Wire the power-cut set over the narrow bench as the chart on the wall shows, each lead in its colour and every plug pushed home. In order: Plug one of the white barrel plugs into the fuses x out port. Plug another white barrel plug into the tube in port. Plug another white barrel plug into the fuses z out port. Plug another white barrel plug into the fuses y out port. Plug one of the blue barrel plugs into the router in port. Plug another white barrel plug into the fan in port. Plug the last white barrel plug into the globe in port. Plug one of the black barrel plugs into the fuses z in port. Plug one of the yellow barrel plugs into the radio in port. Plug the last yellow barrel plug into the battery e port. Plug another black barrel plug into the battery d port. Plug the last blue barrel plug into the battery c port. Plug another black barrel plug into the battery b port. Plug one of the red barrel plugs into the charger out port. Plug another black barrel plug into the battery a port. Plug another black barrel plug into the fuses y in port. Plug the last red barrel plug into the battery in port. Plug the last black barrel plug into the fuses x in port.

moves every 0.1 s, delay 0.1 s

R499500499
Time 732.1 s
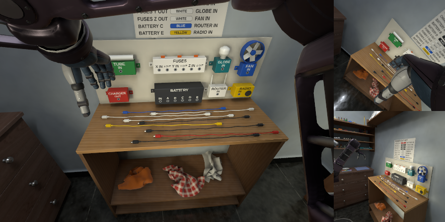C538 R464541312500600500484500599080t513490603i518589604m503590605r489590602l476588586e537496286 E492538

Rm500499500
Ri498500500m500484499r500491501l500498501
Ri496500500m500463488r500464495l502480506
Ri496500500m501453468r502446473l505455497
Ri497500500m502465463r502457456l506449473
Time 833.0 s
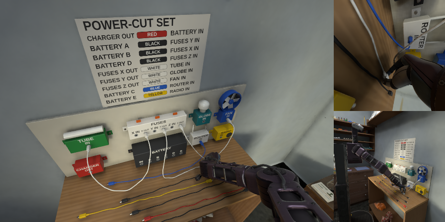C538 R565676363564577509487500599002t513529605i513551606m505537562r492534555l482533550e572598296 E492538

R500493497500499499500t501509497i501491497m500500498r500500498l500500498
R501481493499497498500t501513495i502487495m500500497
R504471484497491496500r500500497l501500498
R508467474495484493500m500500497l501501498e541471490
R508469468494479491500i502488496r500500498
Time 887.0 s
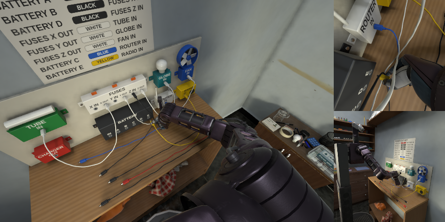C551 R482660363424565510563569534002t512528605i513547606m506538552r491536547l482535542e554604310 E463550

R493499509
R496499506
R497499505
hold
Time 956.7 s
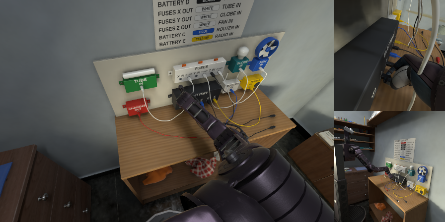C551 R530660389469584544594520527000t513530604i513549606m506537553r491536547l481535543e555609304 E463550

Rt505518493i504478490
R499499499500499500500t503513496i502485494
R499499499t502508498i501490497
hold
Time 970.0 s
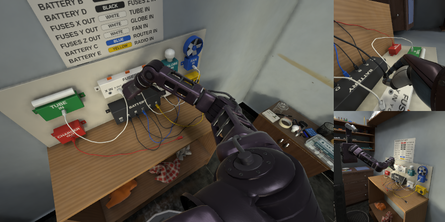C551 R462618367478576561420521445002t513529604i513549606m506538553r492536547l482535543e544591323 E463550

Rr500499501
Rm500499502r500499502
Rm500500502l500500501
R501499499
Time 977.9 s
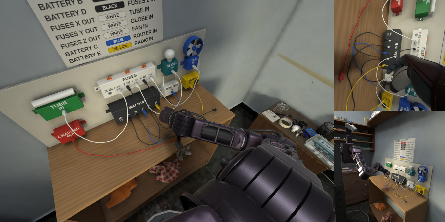C551 R508634346538575555414508550012t512522604i513557606m505537562r492534556l482533550e576604294 E463550

R514531499502529503500e473539463
R512533499502529503500e464542457
R511536499502528503500e459539456
R508539499502526502500e456532460
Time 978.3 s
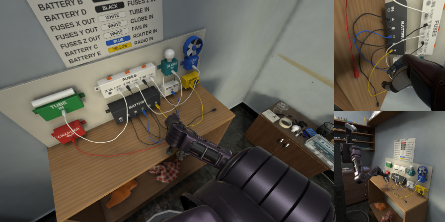C551 R515647346553576538439503579012t512522604i513557606m505537562r492534556l482533550e564619278 E463550

R505540500502523502500e453526464
R501536500501516501500e460518472
R499530499501508501500e471511479
R498519499501503500500e484505487
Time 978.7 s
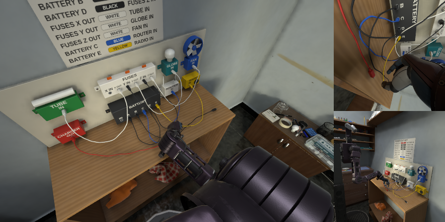C551 R517661345559577526459501591012t512522604i513557606m505537562r492534556l482533550e549627267 E463550

hold
R499501499
hold
hold
hold
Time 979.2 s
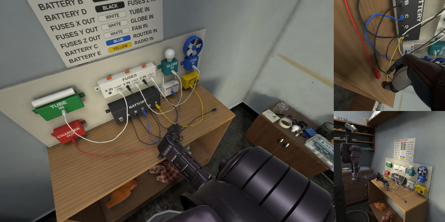C551 R516664345559576526460500592012t512522604i513557606m505537562r492534556l482533550e547627265 E463550

hold
R499500500
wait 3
R498509501500498500500
R498517501500497501500
R498518501
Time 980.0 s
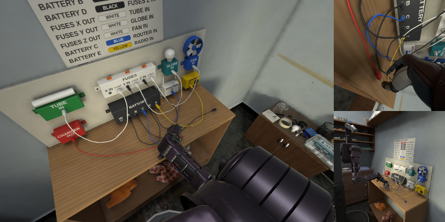C551 R516667346558577527458500591012t512522604i513557606m505537562r492534556l482533550e548627265 E463550

R498513500500499500500t501504501i500494500
R498508500
R498504500t501505500i500494500
R499502500t500506500i500493500
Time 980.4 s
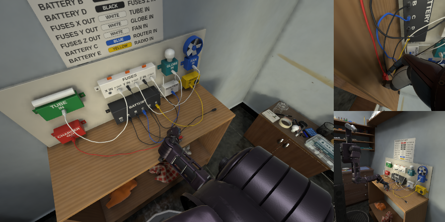C551 R516671346558577527457500590005t513526605i513551606m505537562r492534556l482533550e547627265 E463550

Rt500506500i500494500
Rt500504500
Rt501505498i501493497
Rt501509496i502489495m500500498r500500498l500500498
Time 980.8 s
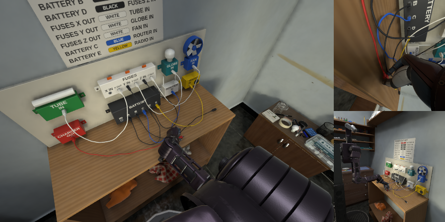C551 R516671346558577527457500590002t513527605i513548606m505537562r492534556l482533550e547627265 E463550

Rt501508497i502492497m500500497l501500498
Rt501507498i501495498r500500497
R499497499m500500497l501500498
R499486499500497500500r500500498
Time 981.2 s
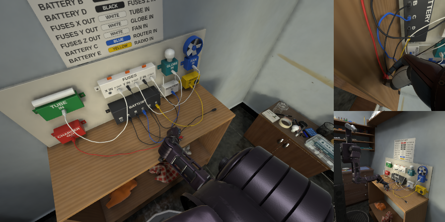C551 R516671346558577527457500590002t513528605i514548606m505537559r492534553l483533548e547627265 E463550

R497472499500494500500m500500497r500500498
R489462496500487500500
R478460492500479500500i501493498r500501498l500501499
R469467488500474500500t501508498i501492498
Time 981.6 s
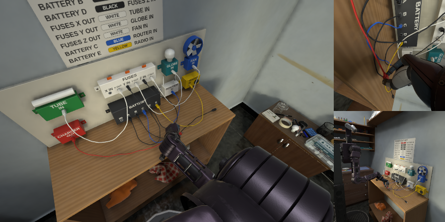C551 R511658345552577537442500582002t513528605i514548605m505537556r492534551l482533546e553626266 E463550

R465478487500473500500t501509497i501491497m500500499r500501498l500501499
R463487487500473500500t501510497i501490497m500500498r500501498l500501498
R463492488500473500500t501512496i502489496
R464496488500472500500t501513496i502488495m500501498r500501498
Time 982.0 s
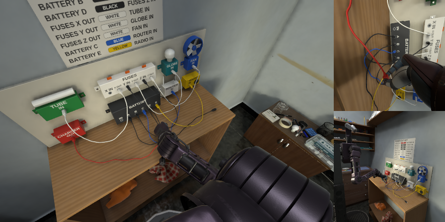C551 R495651339533576556414500551001t513528604i513548606m505537554r492535549l482534544e558623271 E463550

R466498489500472500500l500501499
R467498489500472500500
R466498490500472501500t502512496i502488496m500500499
R465499492499472501500
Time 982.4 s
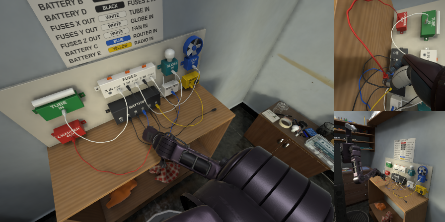C551 R481650335510576564401500515002t513528604i513548606m505538553r492536548l482535543e562620280 E463550

R465501495499472500500
R464502499500472500500
R463505503500472501500
R462509510499472501500
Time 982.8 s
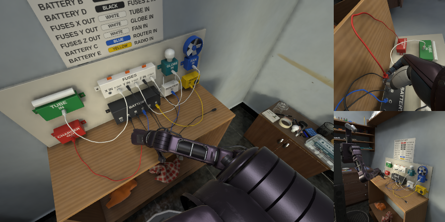C551 R468651334488576564402500481002t513528604i513548606m505538553r492536548l482535543e559614295 E463550

R462512518499472500500
R468514525499476500500
R474515529500480501500
R480514529500486501500
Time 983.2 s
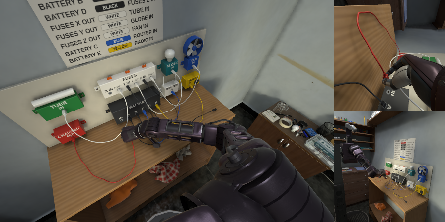C551 R453657342466576555415500447002t513528604i513548606m505538553r492536548l482535543e549603313 E463550

R485511528500492500500
R490507519500497500500
R495502508t501512496i502486495
Ri502487495
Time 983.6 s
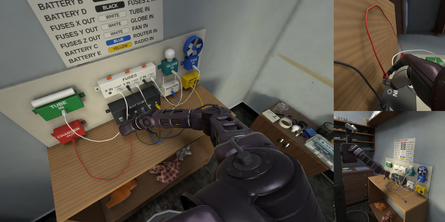C551 R449660349463576553418500443002t513528604i513548606m505538553r492536548l482535543e540598319 E463550

Rt501508498i502491497
Rt500506499i501493498m500500501l500499500
Rm500499502r500500501l500499501
hold
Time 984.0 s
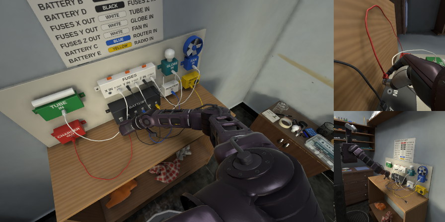C551 R449660349463576553418500443002t512528605i513548606m505538554r492536548l482535543e540598319 E463550

Ri501492498m500500502r500499502l501500502
hold
R496499504500501500500
R491499513500502500500t501508498i501492497
